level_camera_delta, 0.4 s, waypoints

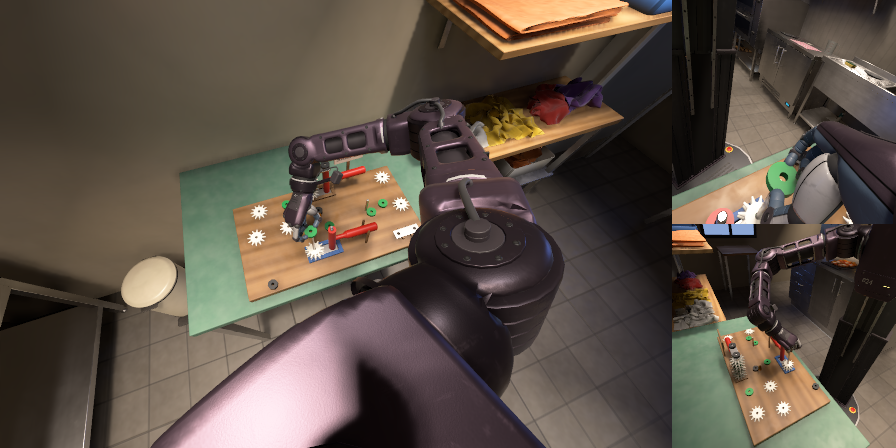R -64 550 269, 28 94 -21, -59 0 -81, 16, tips 14 19 90, 14 57 92, 5 37 57, -8 35 51, -18 34 46. Base. Head -39 62. Camera 710, 0 88 47, 100 0 0

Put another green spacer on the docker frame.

R500509500500500500497t500502499i500496499m500500500r500500500l500500500 B500500500
